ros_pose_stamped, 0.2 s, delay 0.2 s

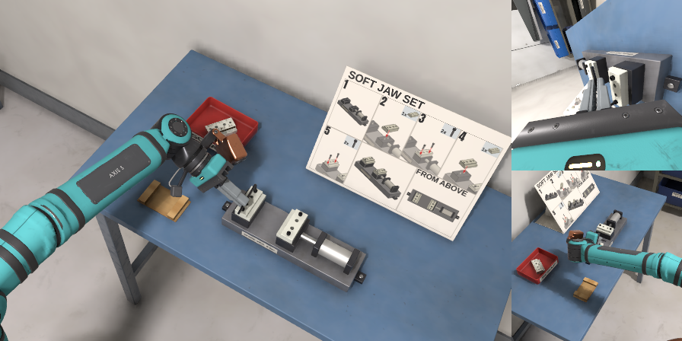R 692 -180 129, 6 -87 -49, -5 49 -87, 4. Camera 124 -525 1240, 49 27 -83, 55 -83 5
pose: {position: {x: 0.6924, y: -0.1797, z: 0.1291}, orientation: {x: -0.036, y: 0.864, z: -0.502, w: 0.015}}
gripper: {position: 0.0041}

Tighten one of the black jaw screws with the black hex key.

pose: {position: {x: 0.6879, y: -0.1867, z: 0.1498}, orientation: {x: -0.099, y: 0.871, z: -0.478, w: 0.048}}
gripper: {position: 0.0001}
